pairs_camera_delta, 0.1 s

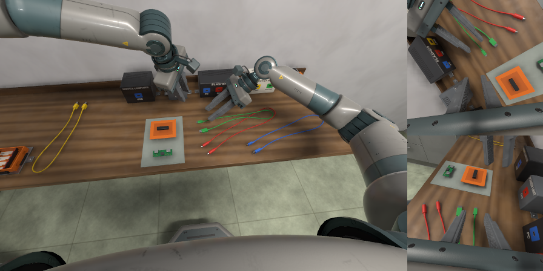R 27 -93 688, -70 51 50, -19 -81 56, 46. L -74 -153 615, 13 27 96, -33 92 -21, 30. Base. Camera 565, 0 -57 -82

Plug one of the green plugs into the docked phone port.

R: position x=-4 y=+3 z=+6 rotation rx=+0.3 ry=+0.3 rz=+0.2 | L: position x=+0 y=+0 z=+0 rotation rx=+0.0 ry=-0.1 rz=+0.0 | base forward=+0 left=+0 turn_left=+0.0
